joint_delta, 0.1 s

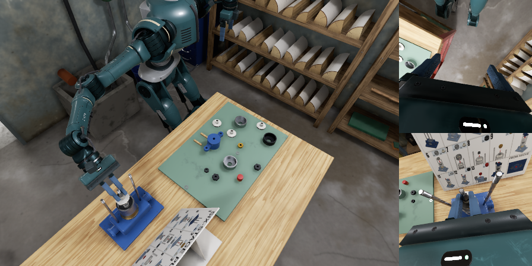R joints 117 116 -96 64 -78 64 -43, 257 -803 196, 72 -19 -67, -25 -97 0, 16. L joints 110 35 -77 130 -62 98 -82, 271 98 273, 0 0 -100, 0 100 0, 110. Torso joints 383. Base. Camera 599 -1000 937, -23 56 -79, 91 41 2

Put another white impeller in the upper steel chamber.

R525514435498519461473498 L499501500501499500500500
